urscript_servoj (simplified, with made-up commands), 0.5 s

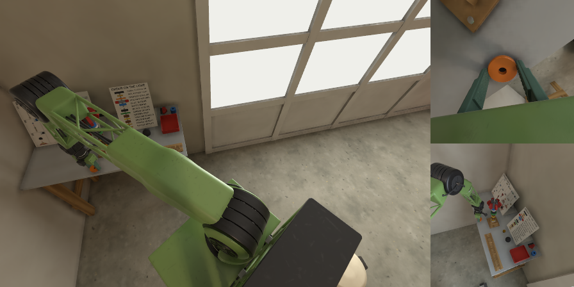R joints -15 76 80 0 24 -105, 939 239 9, 0 0 -100, -86 -51 0, 55. Torso joints 873. Base. Camera -7 143 1066, 43 -42 -80, -70 -71 0
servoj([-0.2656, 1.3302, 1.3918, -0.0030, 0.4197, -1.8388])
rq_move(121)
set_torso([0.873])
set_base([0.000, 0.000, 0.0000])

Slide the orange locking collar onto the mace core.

servoj([-0.2946, 1.2123, 1.4243, -0.0027, 0.5044, -1.8103])
rq_move(142)
set_base([0.000, 0.000, 0.0001])
